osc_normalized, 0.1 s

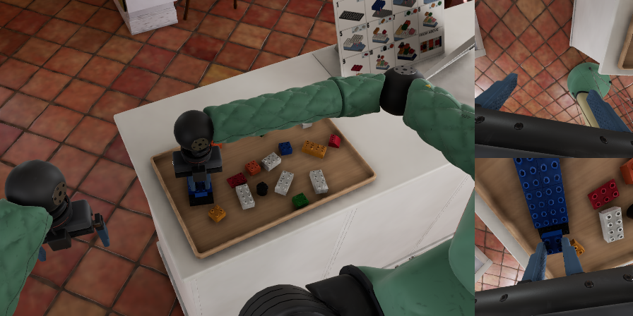R 583 282 84, -1 0 -100, -8 -100 0, 24. L 405 559 230, 0 0 -100, 0 -100 0, 110. Base. Camera -48 359 1033, 58 -16 -80, -26 -97 1

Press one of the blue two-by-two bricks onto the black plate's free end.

[0.002, -0.002, -0.006, 0.000, 0.000, 0.000, 0.74, 0.000, 0.000, 0.000, 0.000, 0.000, 0.000, -1.00, 0.000, 0.000, 0.000]
